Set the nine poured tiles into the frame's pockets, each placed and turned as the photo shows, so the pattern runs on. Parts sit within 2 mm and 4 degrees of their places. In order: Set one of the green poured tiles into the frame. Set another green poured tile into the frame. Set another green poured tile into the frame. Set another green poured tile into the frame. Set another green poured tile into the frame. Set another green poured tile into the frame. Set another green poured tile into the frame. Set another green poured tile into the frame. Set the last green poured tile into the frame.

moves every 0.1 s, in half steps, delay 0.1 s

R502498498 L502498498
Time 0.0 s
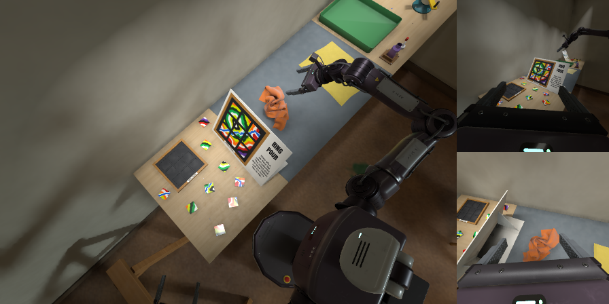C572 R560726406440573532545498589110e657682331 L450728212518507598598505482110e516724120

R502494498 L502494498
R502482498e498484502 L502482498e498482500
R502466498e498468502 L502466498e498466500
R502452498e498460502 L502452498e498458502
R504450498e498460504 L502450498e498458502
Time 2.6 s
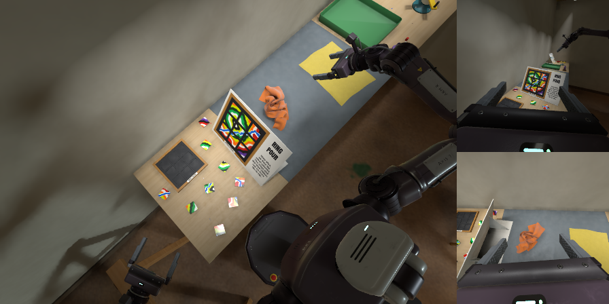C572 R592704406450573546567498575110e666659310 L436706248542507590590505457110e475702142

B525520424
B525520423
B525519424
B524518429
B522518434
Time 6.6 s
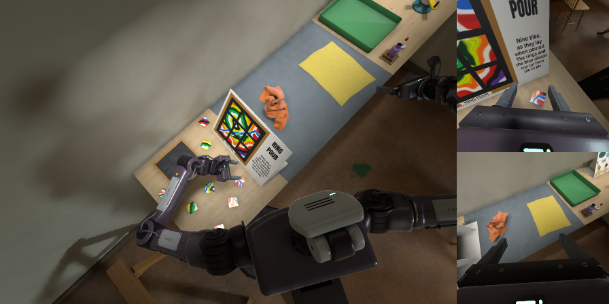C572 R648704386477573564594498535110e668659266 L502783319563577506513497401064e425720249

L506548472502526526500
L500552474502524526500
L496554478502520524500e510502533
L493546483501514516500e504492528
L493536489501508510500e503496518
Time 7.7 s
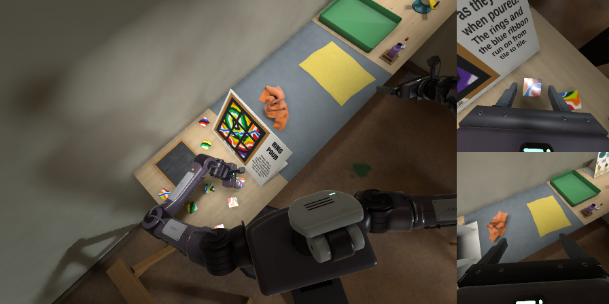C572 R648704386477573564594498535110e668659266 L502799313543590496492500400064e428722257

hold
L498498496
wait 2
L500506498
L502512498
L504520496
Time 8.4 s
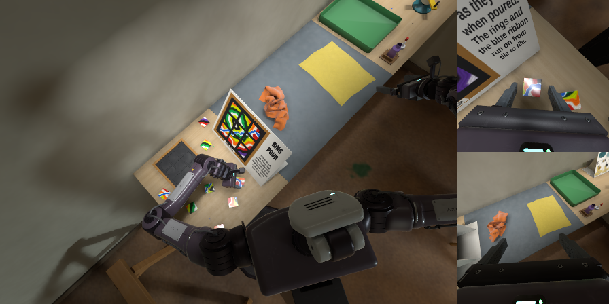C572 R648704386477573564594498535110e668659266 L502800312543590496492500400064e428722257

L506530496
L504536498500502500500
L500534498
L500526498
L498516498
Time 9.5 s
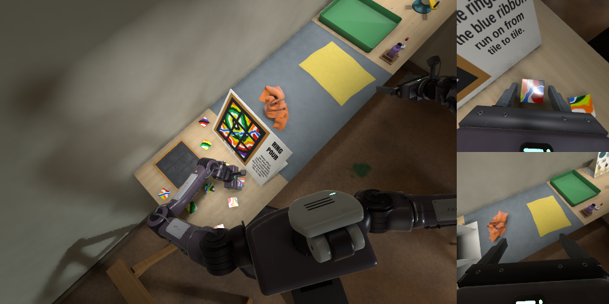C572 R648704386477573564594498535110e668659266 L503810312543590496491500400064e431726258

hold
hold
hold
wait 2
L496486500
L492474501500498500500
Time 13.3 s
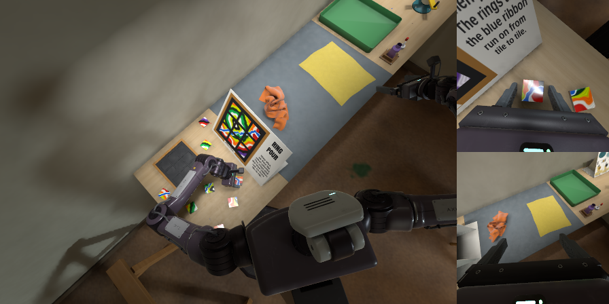C572 R648704386477573564594498535110e668659266 L501809314543590494486500401064e431724260

L498512498500500500500
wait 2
L498498498500500500478
hold
L498500498
hold
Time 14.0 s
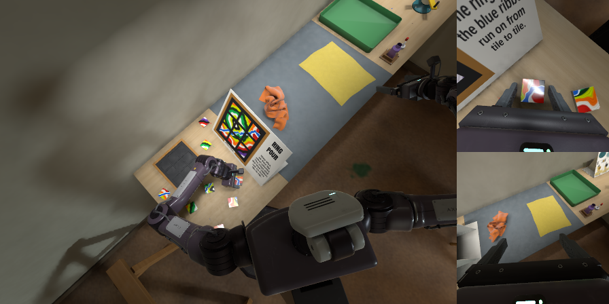C572 R648704386477573564594498535110e668659266 L501810314543590494486500401057e432725260

hold
hold
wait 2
L498488498
L494474502500498500500
L485466509500488500500
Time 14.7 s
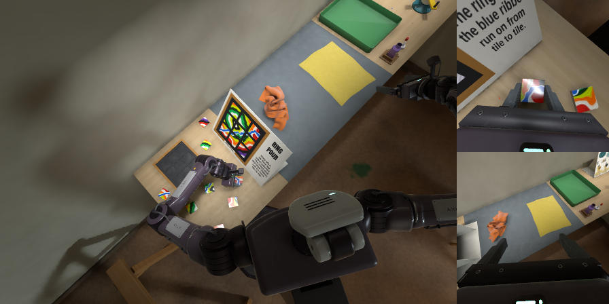C572 R648704386477573564594498535110e668659266 L500808315543590494486500401047e431724260

L477466512500478500500
L471470514500470498500
L467474518500464498500
L465478520498462498500
L462480522500462498500
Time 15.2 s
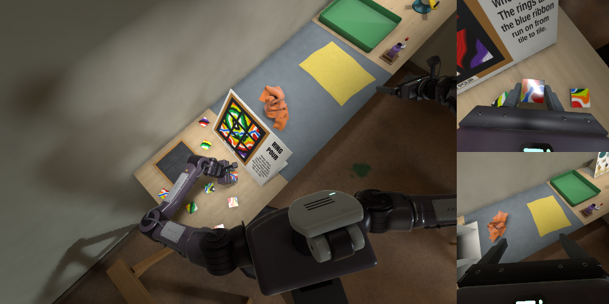C572 R648704386477573564594498535110e668659266 L492800320544590506515499401047e426720253

L462484522500462498500
L462486522500464498500
L460486521500464498500
L458488521500462498500
L458490521500462500500
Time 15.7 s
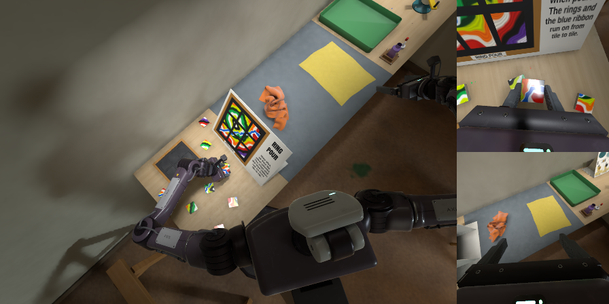C572 R648704386477573564594498535110e668659266 L482796326540589521549498413047e422716247

L458490521500462500500
L458492523502462498500
L458494523502462498500
L458494521500462498500
L456492521500462498500
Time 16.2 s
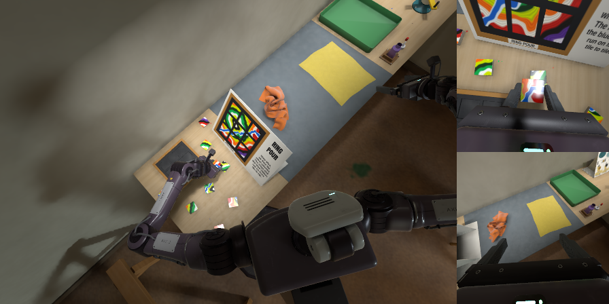C572 R648704386477573564594498535110e668659266 L470794334530588536579497439047e420714242

L456494521500462500500
L456496521502464500500
L456498521502464498500
L456496521502462498500
L457496519502462500500
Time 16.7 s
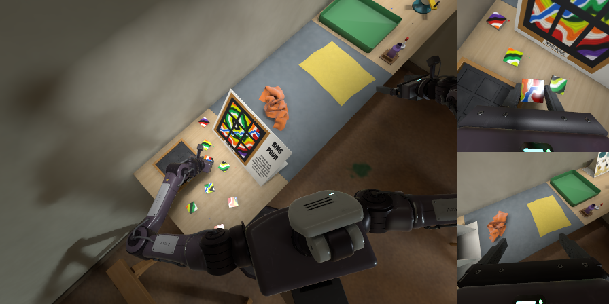C572 R648704386477573564594498535110e668659266 L459794340518588544595497468047e420714240

L457498519500462500500
L456498521500462498500
L456498521502462498500
L457500519502462500500
L457502517502464500500
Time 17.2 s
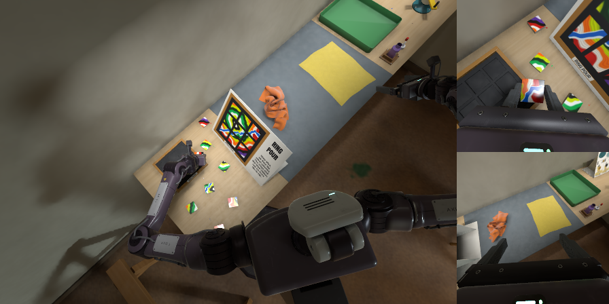C572 R648704386477573564594498535110e668659266 L447794345502588548600496504047e421715241

L457500519502464500500
L457502517502462498500
L457502517502462498500
L457504517502462500500
L455504517502462500500
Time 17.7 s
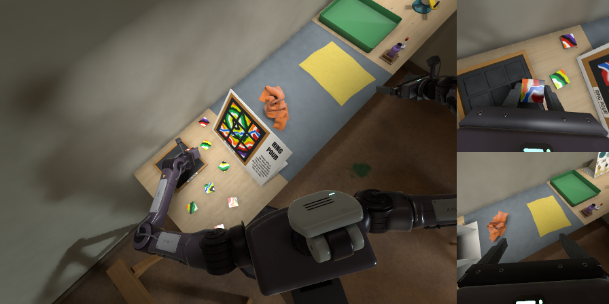C572 R648704386477573564594498535110e668659266 L435795351485587547592495538047e423719245

L457506517502462500500
L459508515502462500500
L459510515502464500500
L457516517500470500500
L457520517500478500500
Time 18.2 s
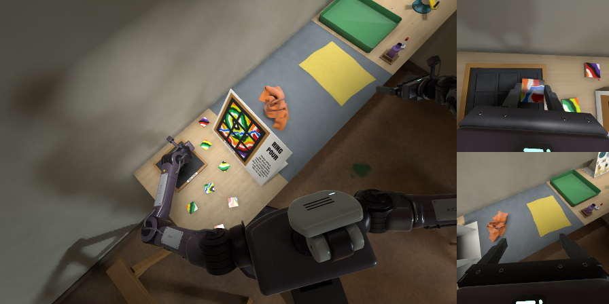C572 R648704386477573564594498535110e668659266 L422799357470587540573494568047e428724252

L469522512502488500500
L484522505
L492512501
L496502498
hold
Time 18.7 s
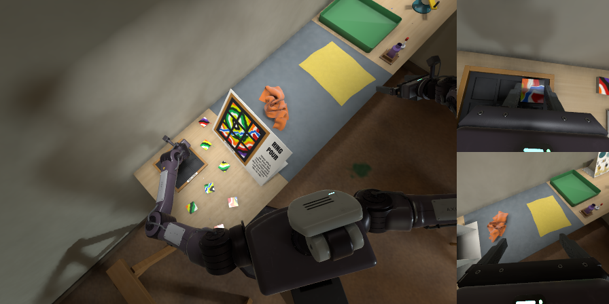C572 R648704386477573564594498535110e668659266 L418803358468586540570493571047e430725254

hold
L504504498
L508508501
L508508501498502500500
L508506501
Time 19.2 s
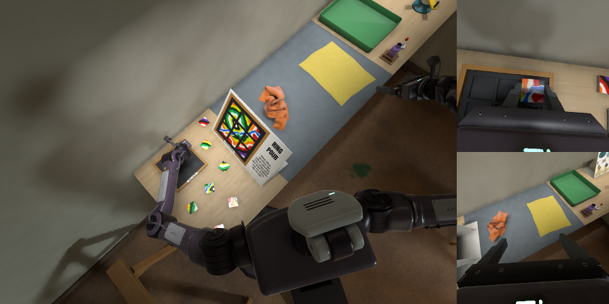C572 R648704386477573564594498535110e668659266 L420804359468586539571494570047e430726255

L504508498
L500510498
L500510498
L500510498
L498508496
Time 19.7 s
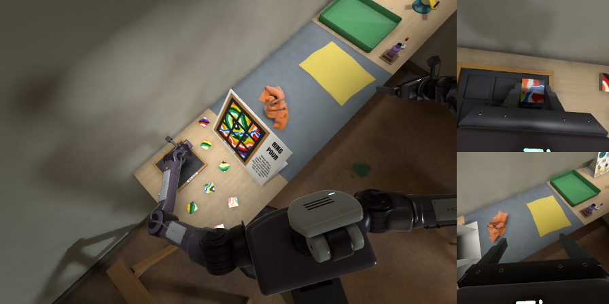C572 R648704386477573564594498535110e668659266 L420807359469587539571494570047e431726256

L500504496
hold
L500500494
L498500494
L498500494496500500500
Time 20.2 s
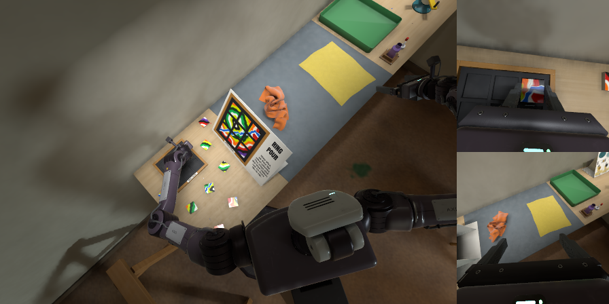C572 R648704386477573564594498535110e668659266 L420808358469587539571494570047e431727255

L498502496488500499500
L500504498484500499510
L500502498488500501504
hold
L500500496500500500500
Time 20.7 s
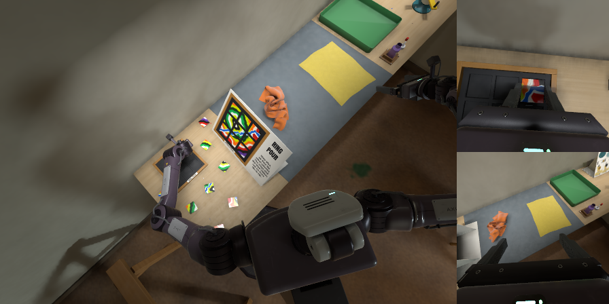C572 R648704387477573564594498535110e668659266 L420809358468590531571501570052e433727260

hold
hold
L496500498
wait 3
L498488498
L500474494500500500513e498502494
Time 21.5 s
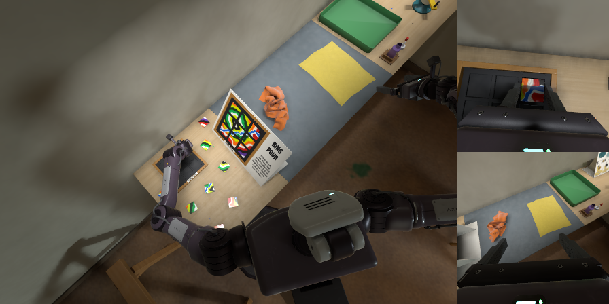C572 R648704386477573564594498535110e668659266 L420808358469590531571501570051e433727260

L509454479500502500500
L521442459500504500500
L530442436500508500500
L540454418500510500500
L544464411500512498500
